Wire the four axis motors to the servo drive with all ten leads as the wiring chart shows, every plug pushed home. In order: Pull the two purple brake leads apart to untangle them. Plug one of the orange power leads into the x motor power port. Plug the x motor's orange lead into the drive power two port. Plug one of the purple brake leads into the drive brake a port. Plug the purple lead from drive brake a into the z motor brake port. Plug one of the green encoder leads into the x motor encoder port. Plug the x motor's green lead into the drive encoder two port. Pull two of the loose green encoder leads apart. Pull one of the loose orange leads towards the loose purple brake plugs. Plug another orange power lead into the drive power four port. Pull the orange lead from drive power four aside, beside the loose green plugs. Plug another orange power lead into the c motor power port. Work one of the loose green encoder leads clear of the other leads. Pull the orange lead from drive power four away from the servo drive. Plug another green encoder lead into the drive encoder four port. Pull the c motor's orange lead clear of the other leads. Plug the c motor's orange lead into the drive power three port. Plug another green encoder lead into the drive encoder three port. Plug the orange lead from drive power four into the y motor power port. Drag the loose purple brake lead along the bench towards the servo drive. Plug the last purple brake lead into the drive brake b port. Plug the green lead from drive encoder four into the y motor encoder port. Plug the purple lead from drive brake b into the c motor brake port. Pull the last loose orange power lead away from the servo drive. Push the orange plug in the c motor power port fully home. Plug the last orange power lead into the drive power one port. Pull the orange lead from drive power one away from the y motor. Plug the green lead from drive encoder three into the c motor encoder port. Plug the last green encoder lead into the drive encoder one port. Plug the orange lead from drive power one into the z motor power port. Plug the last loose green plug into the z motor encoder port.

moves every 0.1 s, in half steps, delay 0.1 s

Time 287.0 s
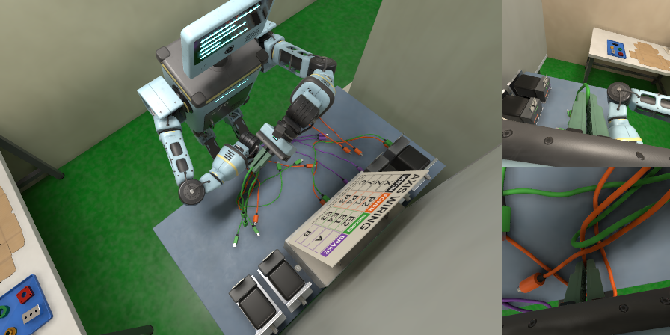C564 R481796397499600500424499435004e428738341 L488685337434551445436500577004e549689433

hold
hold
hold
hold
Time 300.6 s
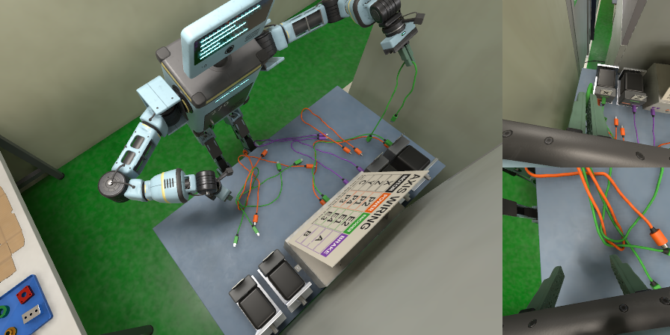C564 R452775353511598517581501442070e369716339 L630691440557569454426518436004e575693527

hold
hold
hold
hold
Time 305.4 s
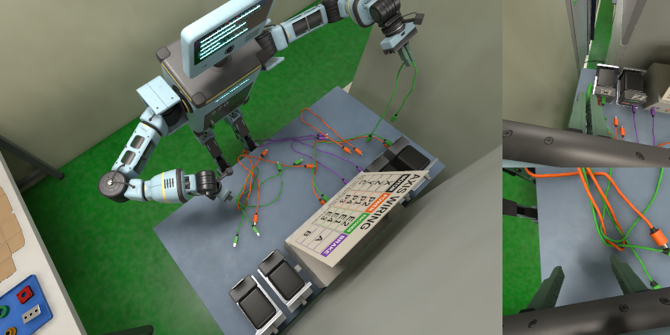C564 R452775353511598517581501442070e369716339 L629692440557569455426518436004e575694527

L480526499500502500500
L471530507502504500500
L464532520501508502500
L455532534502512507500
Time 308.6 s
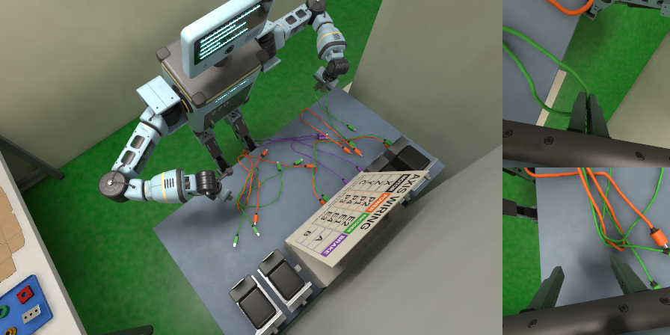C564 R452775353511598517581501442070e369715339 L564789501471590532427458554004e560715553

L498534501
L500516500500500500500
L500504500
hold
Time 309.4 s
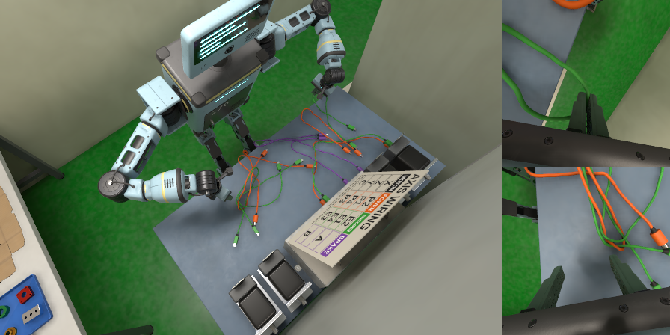C564 R452775353511598517581501442062e368715339 L564796501472590534428457555007e562714551

R476492482500502500468
R467490473
R463488468500502500500 L500494498
R461488468500502500500 L501486496498500500500
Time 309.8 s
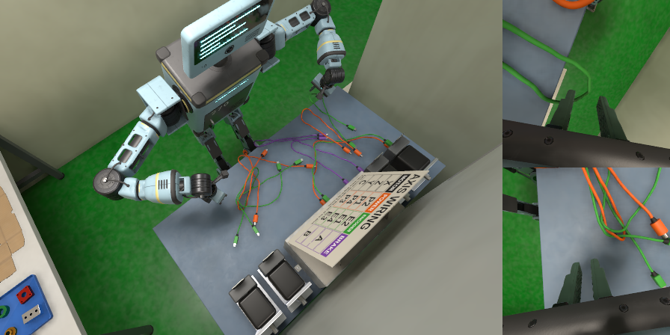C564 R446773349512598517581501441016e361714343 L564795501472590534428457555034e562714551

R459488465500504500500 L501470494494498499500
R459488467 L500454490494496499497
R459488467500502500500 L496446476490494498500
R459490465500504500500 L492444457486492497500
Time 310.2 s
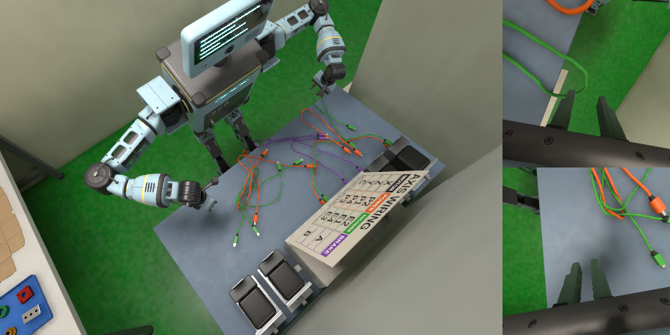C564 R438771342512598517580501440016e355713346 L564789500473591530427460555031e560714554

R459490465 L484450430482486498500
R459488465500502500500 L476456404478482497500
R461488468500502500500 L472462388476480496500
R466490471500502500500 L471464382474478496500
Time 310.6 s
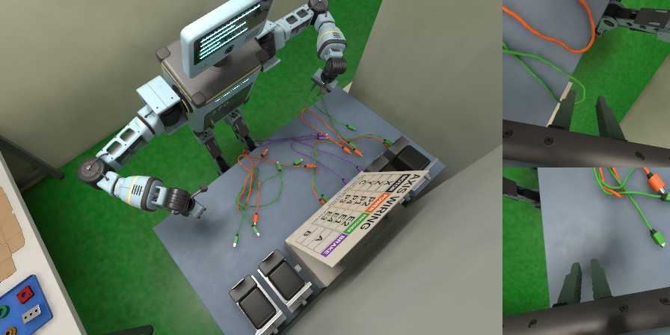C564 R428768334513598517578500438016e348711352 L560777482474596513419471552031e564713549

R473492477500502500500 L472462380473476493500
R483494486500502500500 L472462380473474491500
R491498494 L470466381475476494500
L468472381475478494500e540472423
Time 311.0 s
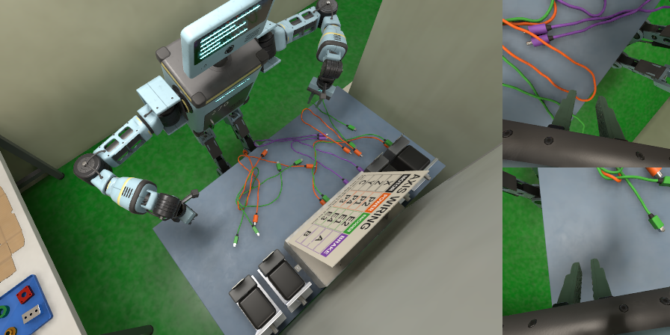C564 R423766329513598517577501437016e346711354 L553769456479597490410485540031e572709536

L461484381479482495500
L457494382483486496500
L453504381486488499500
L451508383486490499500e523484374
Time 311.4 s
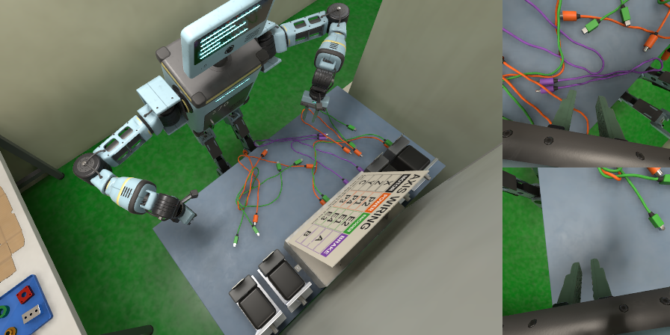C564 R423766329513598517577501437016e346711354 L545766431485595474405493530031e581703513

L451510383487492501500e511488371
L451510383487492501500e502494375
L450512385486490499500e491502376
L452510385486490497500e484506381
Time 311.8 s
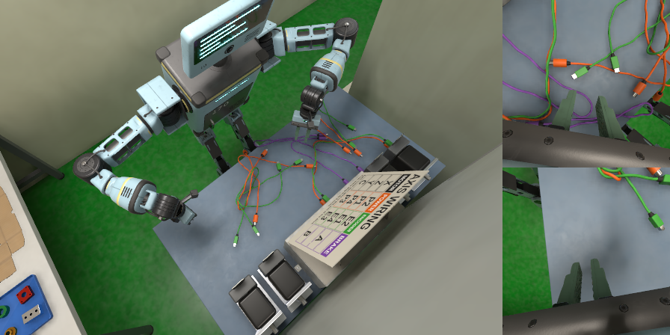C564 R423766329513598517577500437016e346710354 L534768406487593465403495524031e581701485

R500500500 L450510385488492499500e473510382
L451510383488492499500e464514386
L452510385486492499500e458516395
L451516389488492499500e453522400
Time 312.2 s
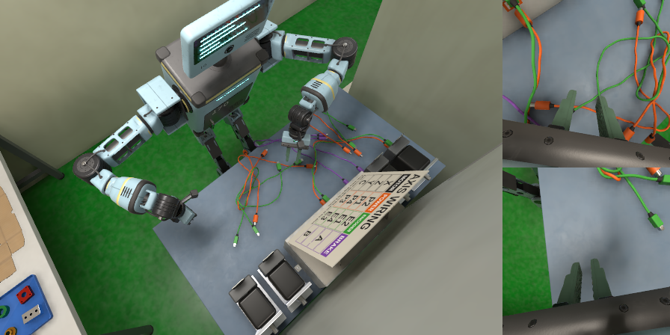C564 R423766329513598516577500437016e346710354 L524769384490590458402498519031e576703466

L453520400490494498500e450524409
L452528412494496499500e448526419
L454532427496498499500
L458534438
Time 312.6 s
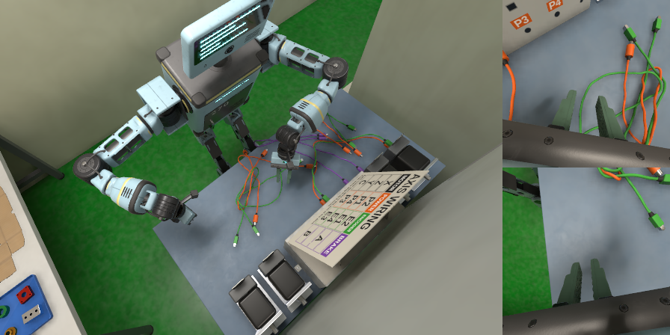C564 R423766329513598517577501437016e346711354 L512775360492587452401499514031e563709443

L468530455
L480520472
L491508487
hold
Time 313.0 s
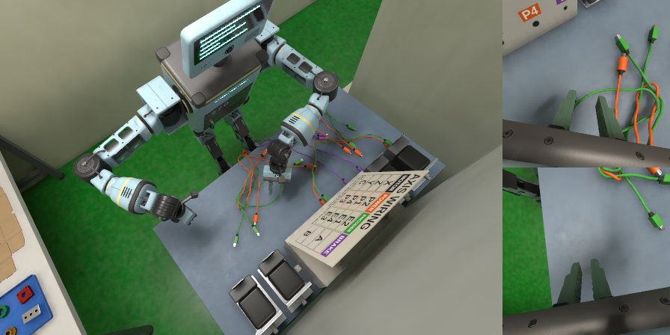C564 R423766329513598517577501437016e346711354 L506780352493587451401500514031e557713437

hold
hold
L500502498 B500498500
B500493500
B500486500
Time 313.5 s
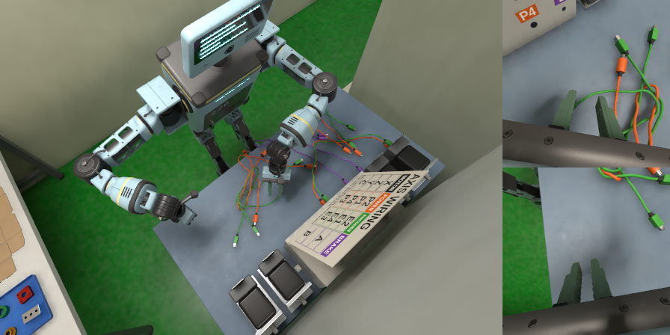C564 R423766329513598517577501437016e345711353 L505780351493587451401500514031e556713436

B500478500
B501472499
L498500500 B501469499
B501468499
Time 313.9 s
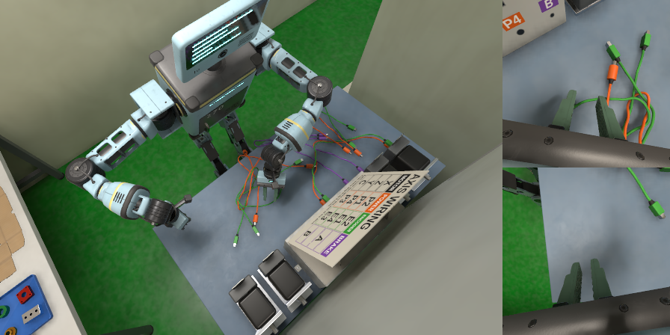C564 R415766322513598517577500436016e336711346 L497780344493587451401500515031e548713428

B501469500
B501473500
B501478500
B500484500
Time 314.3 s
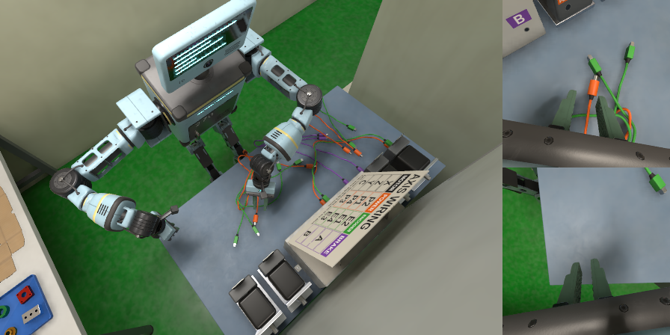C564 R406766314513598517577500436016e329711339 L489780336493587451401500515031e540713422

B500491500
hold
hold
hold
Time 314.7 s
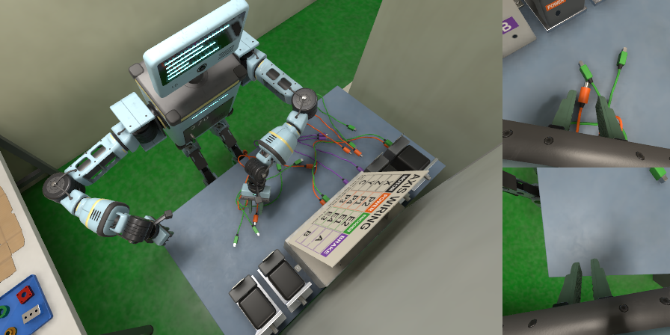C564 R402766311513598517577500436016e326711336 L485780333493587451401500515031e537713418

hold
hold
L498510500
L498520501
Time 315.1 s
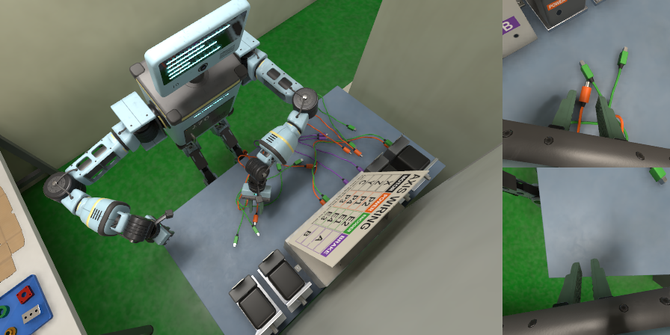C564 R402766311513598517577501436016e326711336 L485780333493587451401500515031e537714418

L498530501
L497532497
L497528497
L499516498
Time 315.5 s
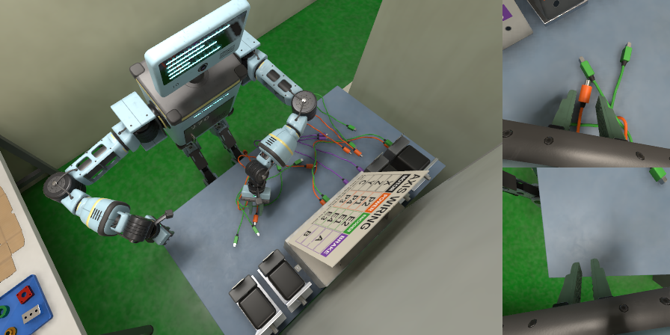C564 R402766311513598517577501436016e326711336 L485786333493587451401500515031e536717418

L500508498
hold
hold
hold
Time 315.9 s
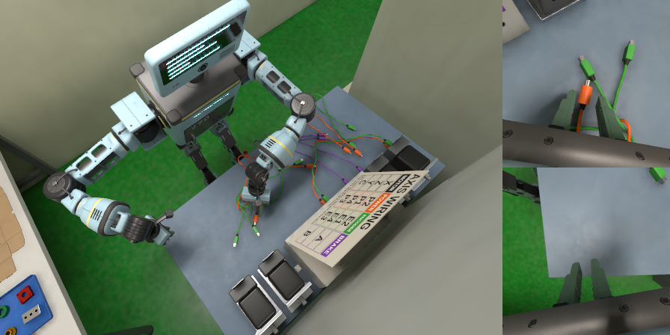C564 R402766311513598517577501436016e326711336 L485788333493587451401500515031e535719418

L498506500
L499514498
L499524496500502500500
L498530493500504500500
L498532493e489514493
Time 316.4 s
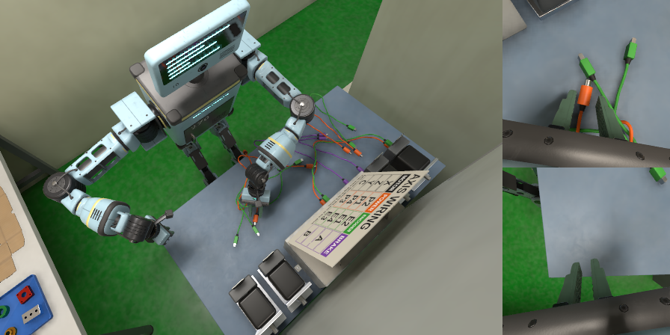C564 R402766311513598517577501436016e326711336 L484791332492587451401500515031e535721417

L499528496
L501520496
L500514498
L500508500
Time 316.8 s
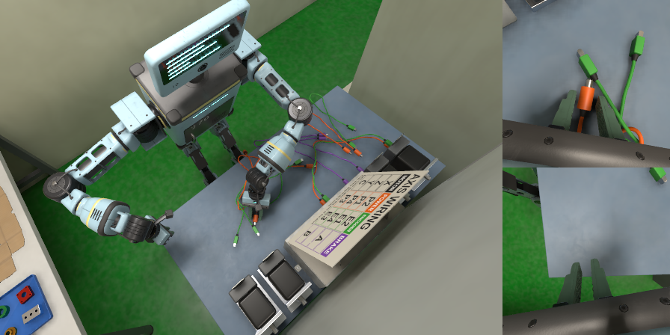C564 R402766311513598517577501436016e326711336 L484797331492587451401500516031e533724416

hold
hold
L500498500500502500469
hold
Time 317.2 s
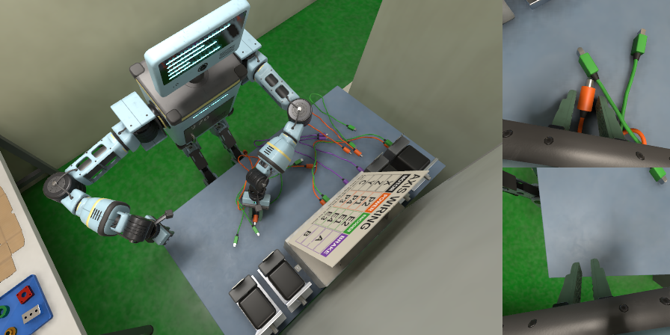C564 R402766311513598517577501436016e326711336 L484798331492587451401500516028e533724416

hold
hold
hold
hold
R506500501 L502490507500498498500
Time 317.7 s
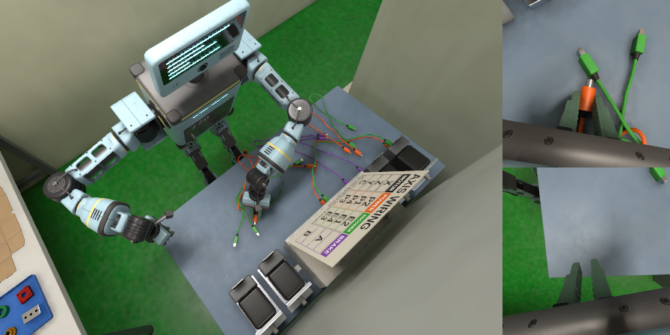C564 R402766311513598517577501436016e326711336 L484798331491587451401500517019e533724416

R515500506 L504478516
R526500511 L508462527502498500500
R535500515 L514448536504498501500
R543500517 L514438543504496499500e531452524
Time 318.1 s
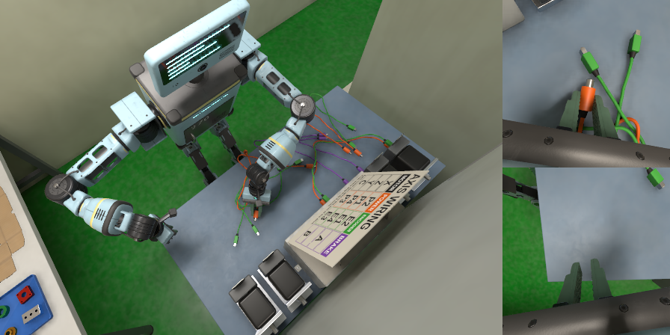C564 R408766314513598517577501436016e329711334 L486790337492587452401500515019e537719420

R545500517 L515436547504496499500e531448526
R552502521500498500500 L518442552508492500500
R564504526500494500500 L521448559511486499500
R580506534502488499500 L521454565515482499500
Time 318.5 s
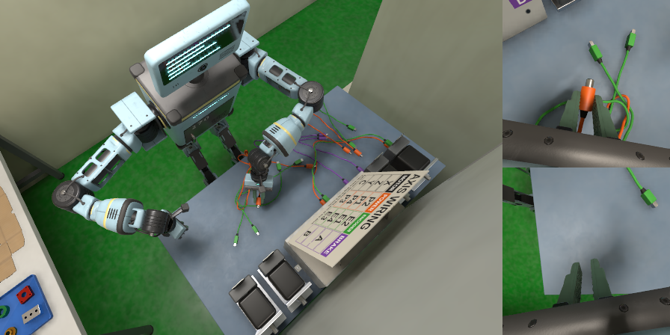C564 R420767318513598517578501438016e337713327 L490777348496590456400500509019e544709426

R595510540502484499500 L522458569516478500500
R603512544500480498500e597510456 L524460570518476500500e518458529
R604512546500480498500 L524462570520476501500
R606512545502480499500 L524464572520476501500
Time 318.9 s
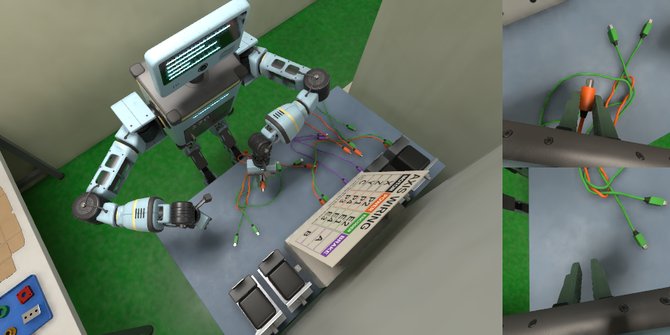C564 R438769326511597519585500448016e352716320 L494769361502594466400500494019e547703431

R606514547502480499500 L525468574520476503500
R608512545500480498500e617512486 L526476577519474505500
R606512545500480498500e619508494 L526486580519472505500
R606512547502480499500e619510502 L527496583519472505500
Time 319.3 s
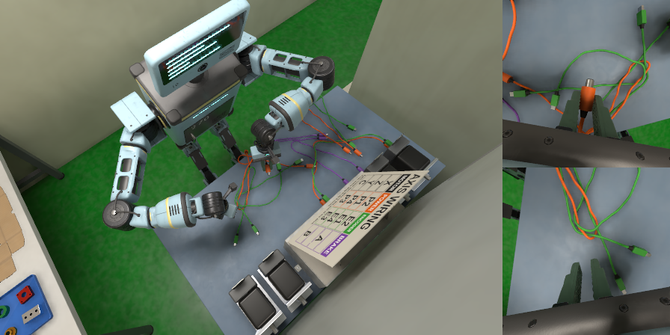C564 R465772338508597523593501463016e383719314 L500762380505598482404500473019e553696442

R606512547502480499500e616512512 L527500581521474507500
R604512546500482498500e614510522 L526500578521474507500
R598514545500484498500e606506528 L524500572517476506500
R587522546500488500500 L515502555513482505500
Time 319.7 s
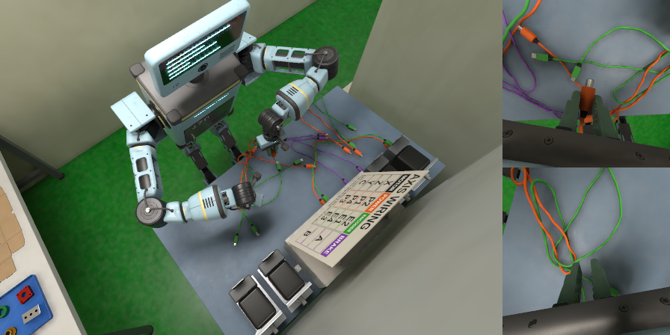C564 R487775348505597525597501477016e409721319 L506762397502600497411501455019e558696454

R577526546500492500500 L510500535509488504500
R569530548 L504498516
R563532546
R559532545 L500500500500500500500
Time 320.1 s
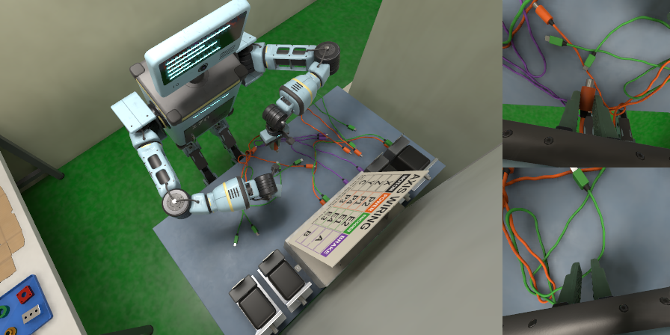C564 R503781359504597525598501481016e426725327 L507762402501600501413501450019e559697458

R556528541
R544520531
R526514521
R512508509
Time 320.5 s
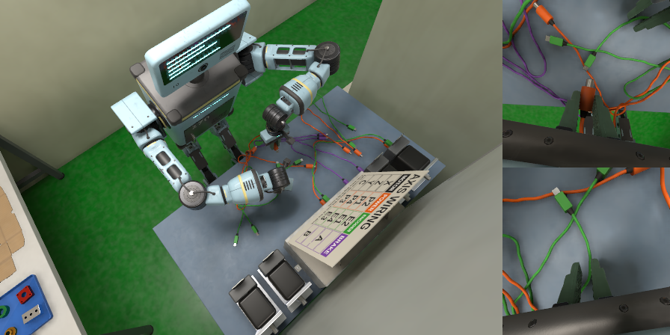C564 R512786366504597525598501481016e435728335 L508762402501600501414501450019e559697458

hold
hold
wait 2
R500502502
R501508506e502496500
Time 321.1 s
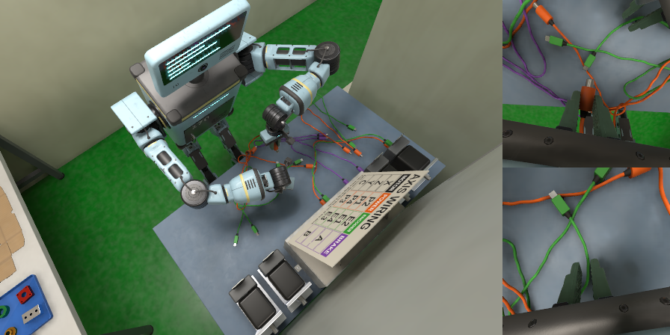C564 R513786366504597525598501480016e435728335 L507762402501600501414501450019e559697458

R501514511
R503518513
R504524516
R504524516
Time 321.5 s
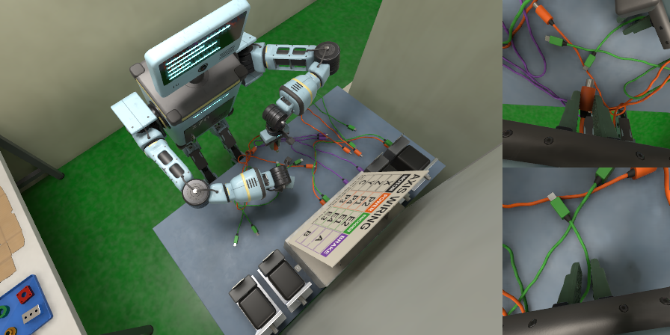C564 R514790369504597525598501480016e436729337 L507762402501600501414501450019e559697458

R501526513
R500528508
R501528502
R500524500
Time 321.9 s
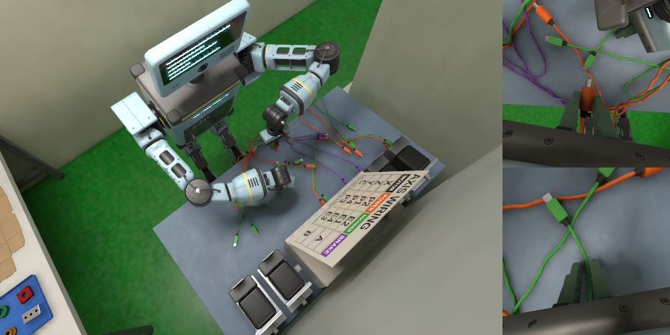C564 R514795371504597525598501481016e437732338 L507762402501600501414501450019e559697458

R498516500
R500506500
hold
hold
R500500500500500498485
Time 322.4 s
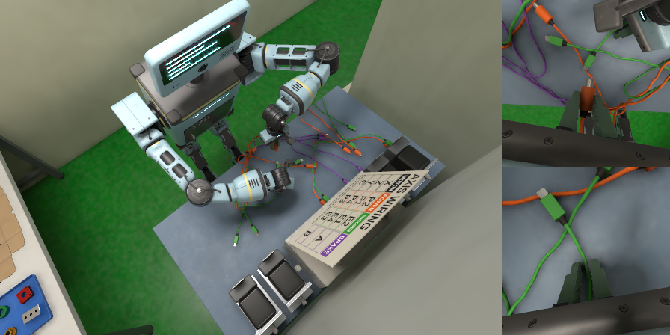C564 R514798371504597525598501481016e437734339 L507762402501600501414501450019e559697458

hold
hold
hold
hold
hold
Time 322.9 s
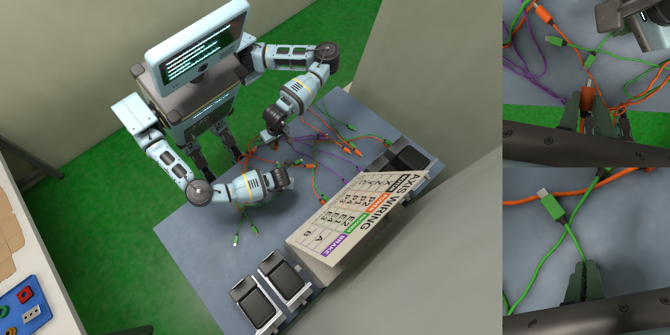C564 R514798371505597525598500481004e437734338 L507762402501600501414501450019e559697458

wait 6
R497488495498504501500
R496470493498510501500
R491448485498518500500
R486430480496524501500e480458472
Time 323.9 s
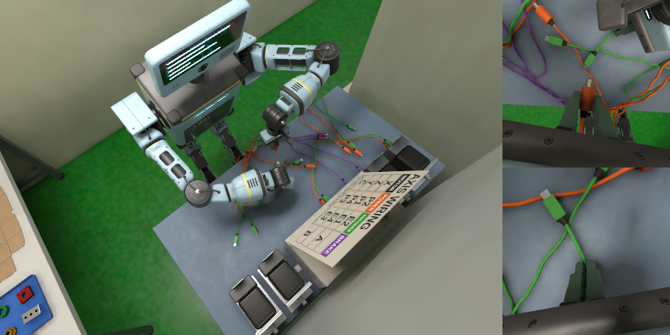C564 R513795370505597524597500477004e436732337 L507762402501600501414501450019e559697458

R485418476495528503500e480448470
R483416477497530503500e480450472
R474422473495532503500
R464424469495534503500
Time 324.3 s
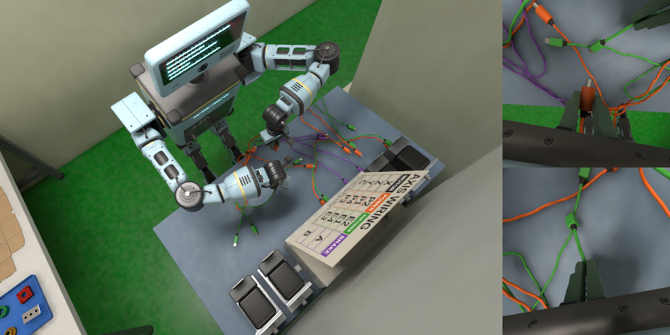C564 R510779365509598519590500457004e431723331 L507763402500600501414501450019e559697458

R453432466495540505500
R446436462495542505500
R444440461497542505500
R444442461497542505500e448458475
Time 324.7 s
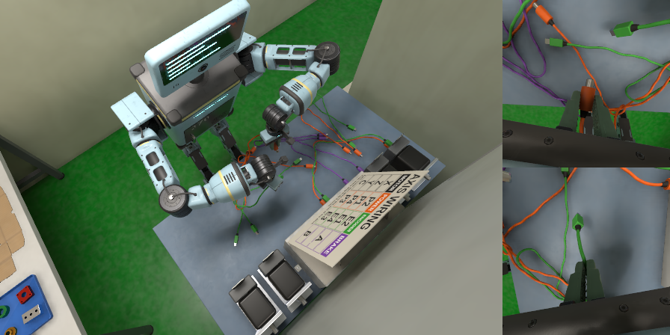C564 R499761357512599511571499430004e419712322 L507762402501600501414501450019e559697458

R439444462496544507500
R435450463496544507500
R429468464496544507500
R424482465498544508500
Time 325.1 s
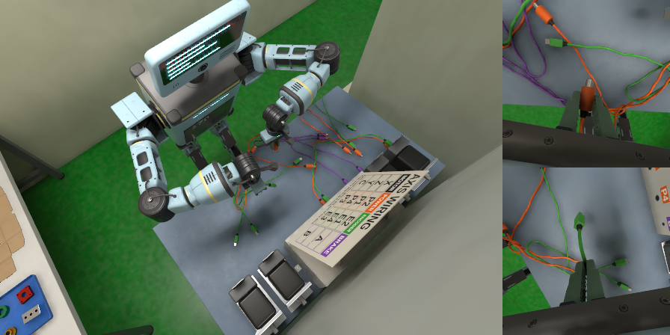C564 R487751349510599505548499412004e410706319 L507762402501600501414501450019e559697458

R418494463500544508500
R414500464500546508500e423492487
R414504466500546510500e422490491
R413504468500544508500
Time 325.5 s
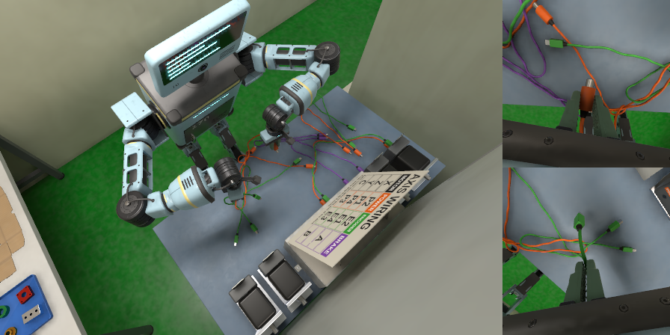C564 R467749340505600501511500401004e390703315 L507762402501600500414501450019e559696458

R415508469500544508500
R415512469500546508500
R419524470502544509500
R425536471502542509500
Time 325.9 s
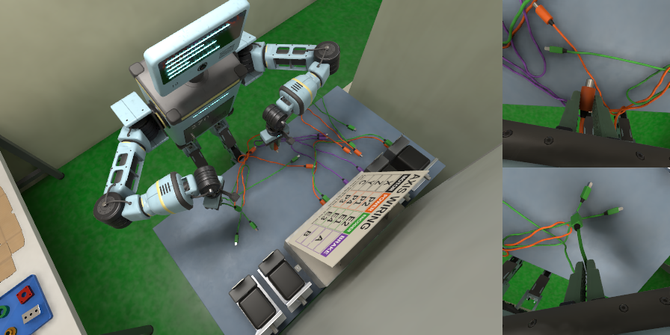C564 R448751333499600500477500403004e372705315 L507762402501600501414501450019e559696458

R429546472502540507500
R430550475504540507500
R437552480504540507500
R448552485503538505500
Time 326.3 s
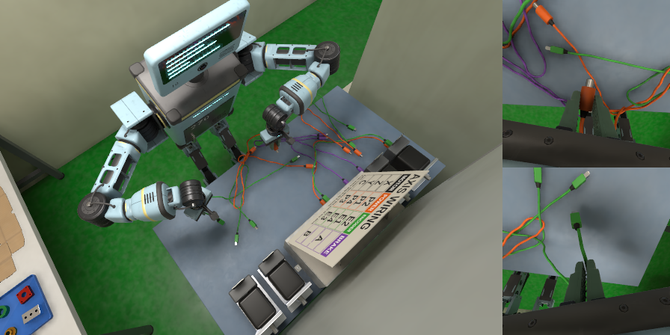C564 R435760328495600503451500413004e360709317 L507762402501600501414501450019e559696458

R462552497503534505500
R474548506503530505500e478510507
R477544519503530503500e480506507
R477538527503530503500
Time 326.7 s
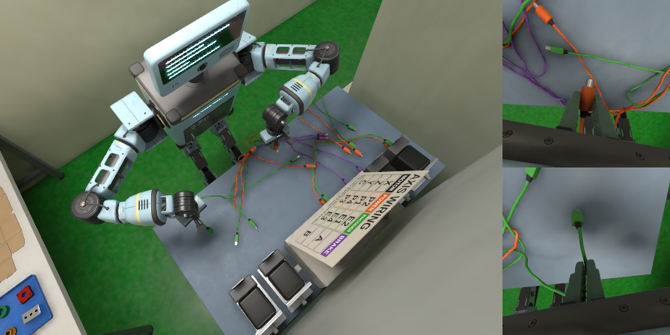C564 R425773328492599508428500431004e351713320 L507763402501600501414501450019e559697458

R475534535503528503500
R474534537505528503500
R477536535505526503500
R480540532504522501500
